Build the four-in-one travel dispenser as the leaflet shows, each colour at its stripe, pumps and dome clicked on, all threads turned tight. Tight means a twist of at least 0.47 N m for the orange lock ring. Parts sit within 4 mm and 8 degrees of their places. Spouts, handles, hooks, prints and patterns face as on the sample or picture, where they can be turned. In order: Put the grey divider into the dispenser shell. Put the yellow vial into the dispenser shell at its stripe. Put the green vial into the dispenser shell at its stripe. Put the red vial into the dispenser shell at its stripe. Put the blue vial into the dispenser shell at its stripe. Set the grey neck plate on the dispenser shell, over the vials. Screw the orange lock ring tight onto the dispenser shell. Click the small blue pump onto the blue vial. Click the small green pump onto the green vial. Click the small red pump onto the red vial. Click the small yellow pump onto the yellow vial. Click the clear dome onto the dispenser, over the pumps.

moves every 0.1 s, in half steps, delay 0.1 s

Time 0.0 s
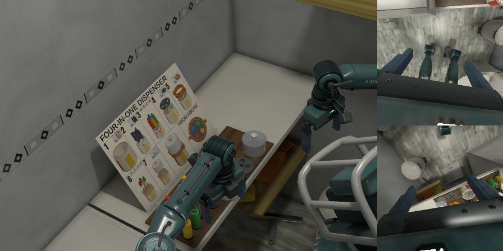C543 R564784524499600500424500435110e638744526 L496803485500600500577500564110e458760421

hold
B505499500
B517497500
B532495500
B544493500
B550492501
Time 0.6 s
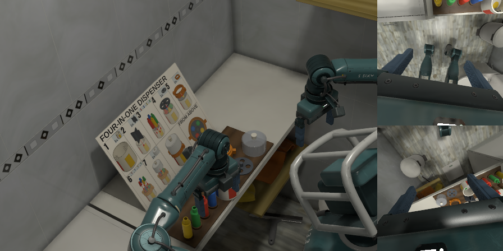C543 R557784535499600500424500435110e631744537 L489803496500600501576500564110e452760432

B551492501
B543494500
B530496500
B515498500
hold
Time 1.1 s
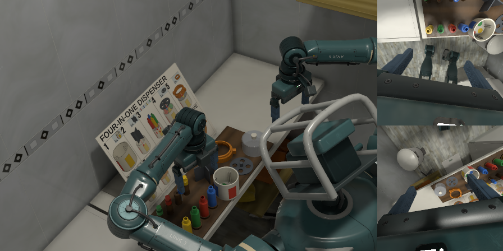C543 R546784553500600500424500435110e620744554 L478804514500600500576500565110e441760449

hold
hold
hold
hold
hold
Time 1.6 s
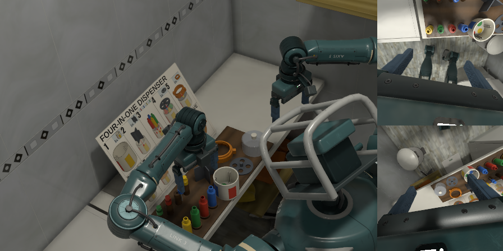C543 R547784552499600500424500435110e621744554 L478803513500600500576500565110e441760449

R490508503500500500460
R475522507500502500460
R455540512500504500460
R437556516500506500460
R423566522500506500460e427498517
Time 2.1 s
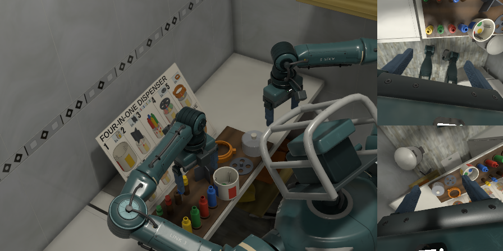C543 R537792554500600500422500437081e612744557 L478803513500600501576500565110e441760449

R417570524500506500460e418500515
R415572523500508500460e412508516
R415574523502508501464e414518515
R415574523502506501500e411524511
R414572525500506500500e411530508
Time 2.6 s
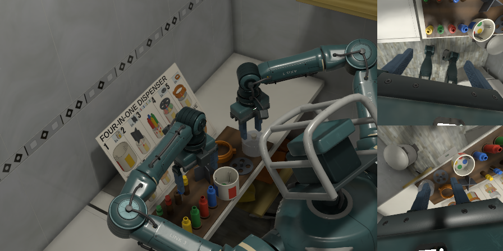C543 R514812560500600500418501442036e588747560 L478803513500600500576500565110e441760449

R414572525499508502500e411538505
R414574525500508503500
R415572523502506501500
R415570523502506501500
R421566522502508501500
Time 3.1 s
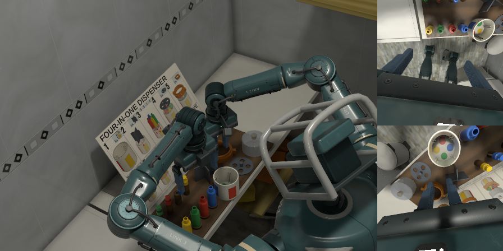C543 R490832567501600500415500448027e563760559 L478803513500600500576500565110e441760449

R427562519
R445544515502504501500
R466526510
R487510505
R496502502
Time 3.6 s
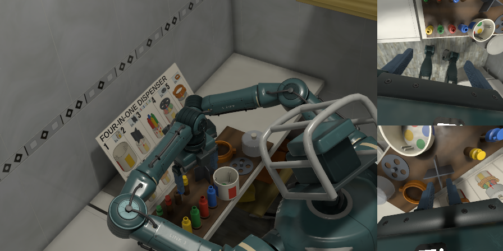C543 R478843570501600500413500451027e549772555 L478803513500600500576500565110e441760449

hold
R500500500
R500502500
R500514503
R502530504499500502500
R503536502
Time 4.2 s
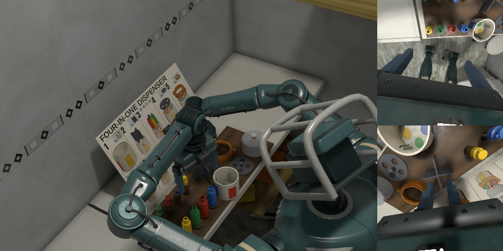C543 R478846570500600500413500451027e549773555 L478803513500600500576500565110e441760449

R502534501
R500520500
hold
hold
R500500500500500500474 L500500500500500500460
L500500500500500500460
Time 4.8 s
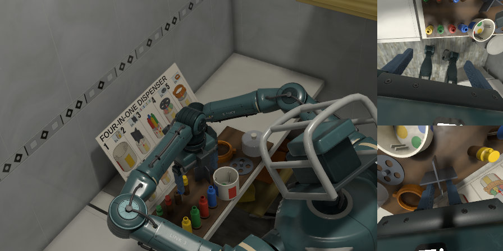C543 R478851570499600500413499451026e549776556 L478803513500600500576500565110e441760449

L500500500500500500460
L500500500500500500460
L500500500500500500460
L500500500500500500460
L500500500500500500460
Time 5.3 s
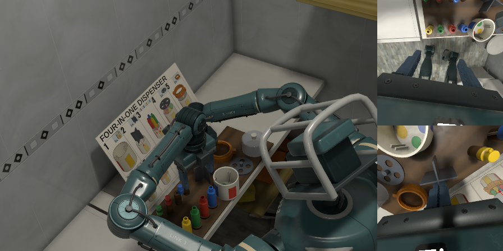C543 R478851570499600500413499451002e549776556 L478803513500600500576500565070e441760449

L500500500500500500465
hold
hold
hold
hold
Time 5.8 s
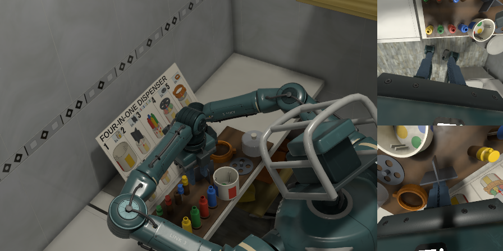C543 R478851570499600500413499451002e549776556 L478803513500600500576500565030e441760449

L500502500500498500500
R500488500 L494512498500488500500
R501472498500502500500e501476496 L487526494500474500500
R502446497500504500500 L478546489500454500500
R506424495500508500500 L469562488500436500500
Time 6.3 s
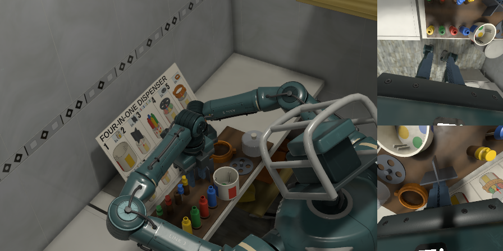C543 R478846570499600500412500452002e550771555 L476808512500600501566500575030e440762447

R515416489498516499500 L465570487500426500500
R524424483498528499500 L464574485500424500500e484522474
R540454467500550500500 L464574485500424500500e486520475
R558486453501568498500 L467568484500428500500
R564500448500574497500 L474550489500446500500
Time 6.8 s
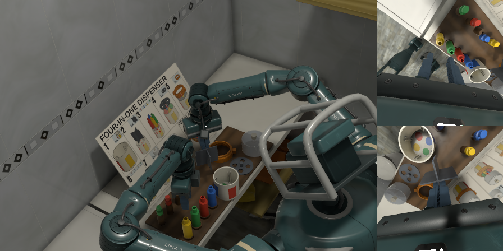C543 R485829564499600500402499481002e560756556 L467828508500600500502500600030e435769440

R561500452498570499500 L485532494500466500500
R545500464498554499500e540480506 L492514497500484500500
R529502476498536499500e527494507 L498504499
R513502489
R504500498500504500500 L500500500
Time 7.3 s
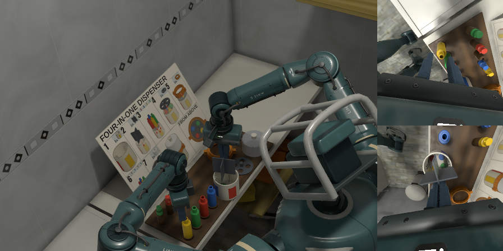C543 R498829554500600499405500530002e569751558 L464834507500600500479500598030e435771438

hold
hold
R500510500
R502522501500500503500
R502530501
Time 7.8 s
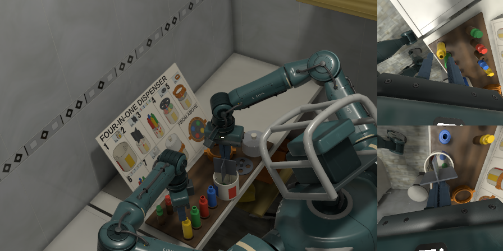C543 R498831554500600500405500531002e569751558 L464834507500600500479500598030e435771438

R500530500499500502500
R500520500
hold
hold
hold
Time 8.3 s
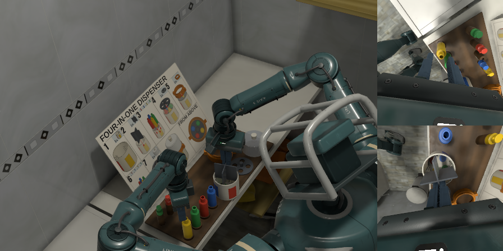C543 R499836555499600499405499531002e569753559 L464834507500600500479500598030e435771438

R497504500500498500500
R497510500
R498520499
R500532500
R500554500498500499500e491536513
